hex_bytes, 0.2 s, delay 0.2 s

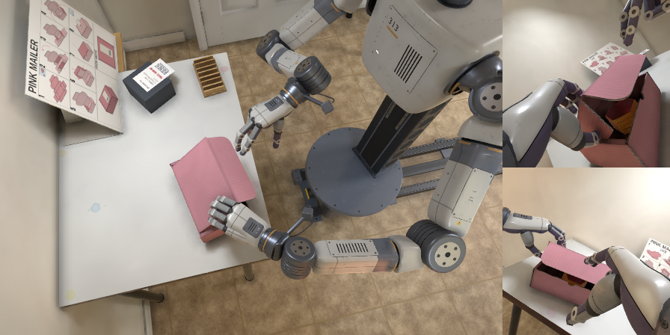R 4 798 409, -27 85 -44, -83 -44 -33, 95, tips 15 -9 124, 24 99 126, 6 103 126, -10 40 66, -22 39 59. L -78 843 246, -56 74 37, 62 67 -41, 54, tips 15 -13 124, 21 -85 125, 4 -80 125, -13 -76 121, -28 -78 109. Camera 1761, -2 92 40, 100 2 0

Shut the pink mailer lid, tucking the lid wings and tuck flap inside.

7CF7F99457EC7F07D401E8008008008008008008008008008008008008008008008008008008008008006CF80380D80080180D7FF8007F48008007D88008007D9800
